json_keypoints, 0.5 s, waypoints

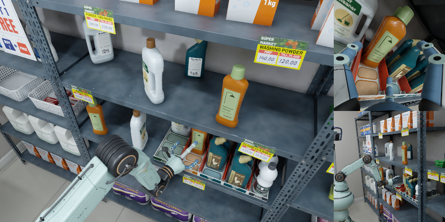R 653 -239 139, 96 -28 0, -28 -95 14, 130, tips 0 -73 147, 64 36 147, -63 36 147. Base. Camera -38 -436 1071, 66 30 -69, 41 -91 0
{"arm": {"points": [537.4, -205.7, 139.5, 673.3, -168.2, 128.7, 631.8, -310.5, 150.2], "thumb": [0.0, -73.0, 146.5], "index": [63.5, 36.4, 146.6], "middle": [-62.8, 36.4, 147.0]}, "base": [0.0, 0.0, 0.000]}

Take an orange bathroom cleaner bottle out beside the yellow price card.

{"arm": {"points": [545.4, -210.7, 138.7, 682.0, -174.6, 140.4, 638.0, -317.4, 136.4], "thumb": [0.0, -72.5, 146.3], "index": [63.3, 36.2, 146.1], "middle": [-63.3, 36.4, 146.5]}, "base": [0.2, 0.1, 0.000]}
